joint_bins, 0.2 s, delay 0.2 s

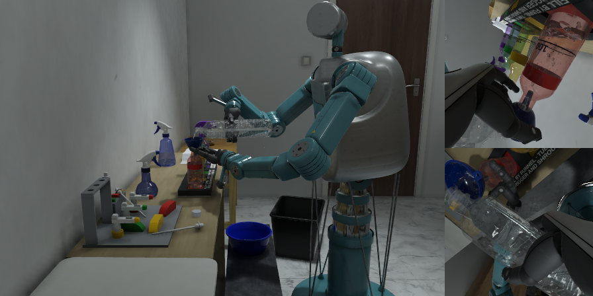R joints 50 12 -35 100 76 -87 141, 463 66 991, -11 99 -1, -2 -1 -100, 43, tips 14 16 123, 20 78 125, 3 70 128. L joints 45 37 -68 93 -121 -22 59, 593 74 921, 93 -17 34, 12 98 17, 50, tips 15 -2 125, 15 -91 125, 6 -43 74. Torso joints 268. Base. Camera 401 1464 1225, 7 -98 -21, -100 -7 -2

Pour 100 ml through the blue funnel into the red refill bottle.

127 128 128 128 129 128 128 76 128 128 128 128 128 128 128 128 128 128 128 128 128 128 128 128 135 128 128 128 128 128 128 128 128 128 128 128 128 128
